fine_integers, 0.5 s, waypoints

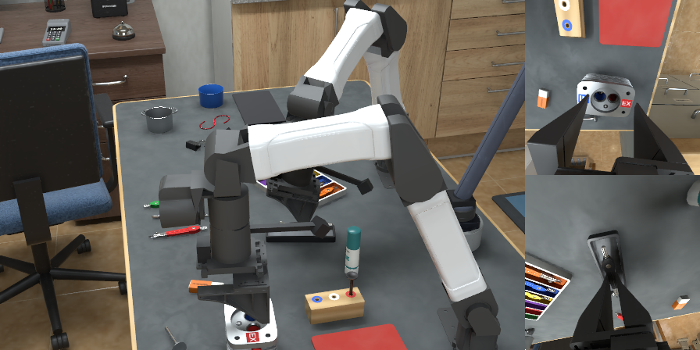R 293 -33 38, 24 -2 -97, 8 100 0, 12. L 399 298 121, -1 3 -100, 1 100 3, 75. Camera 451 1118 815, -6 -86 -50, -100 7 -1
29344,-3287,3750,1097,28946,-188,1235,39897,29773,12135,-173,-31262,-439,7500

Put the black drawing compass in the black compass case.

29615,-3555,2551,1231,29002,-362,235,39895,29770,12134,-190,-31264,-440,7500
